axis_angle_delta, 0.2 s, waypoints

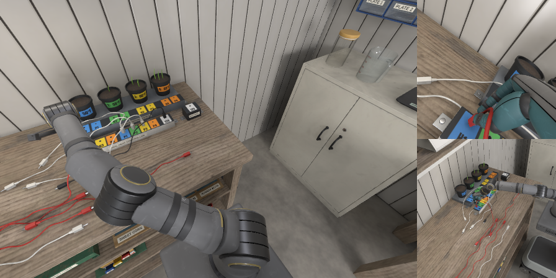R 619 321 72, 0 24 -97, 100 1 0, 0, tips 13 31 104, 14 45 106, 6 37 55. Base. Head -30 49. Camera 6 119 571, 57 -34 -75, -51 -86 0

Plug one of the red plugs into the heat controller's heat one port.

position: 0.0 0.0 -1.3; rotation: -0.41 0.91 0.02 0.3; thumb: 0.0 0.7 -0.2; index: 0.1 -0.7 -0.3; middle: 0.0 0.0 0.0
base: 0.0 -0.1 0.0
head: 0.4 0.0
